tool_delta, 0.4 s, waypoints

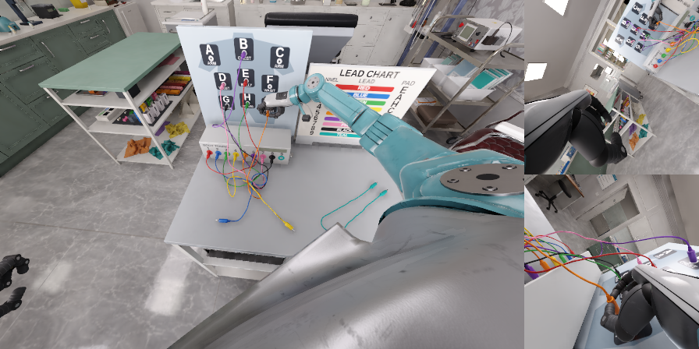R 20 418 634, -30 89 36, -94 -34 6, 2, tips 17 35 106, 18 58 107, 6 46 62. L -488 416 53, -25 83 49, -3 50 -86, 13, tips 18 -27 107, 17 -67 108, 7 -43 74. Base. Head -33 52. Camera 598, 0 79 62, 100 0 0

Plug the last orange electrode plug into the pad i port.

R492498500500500500498t501508497i502491494m500500500 L500500500500500500499t500500500i500500500m500500500 B500500500 E500500
